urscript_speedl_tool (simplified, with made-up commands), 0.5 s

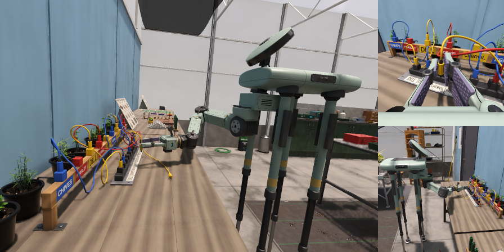R -187 241 863, -88 3 -47, -47 -2 88, 12. Base. Camera 1174, 1 16 99, 100 -8 0

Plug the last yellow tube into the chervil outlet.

speedl(in_tool([-0.032, 0.002, 0.074, 0.00, 0.00, 0.00]), a=5)
rq_move(254)
set_base([0.000, 0.000, 0.000])
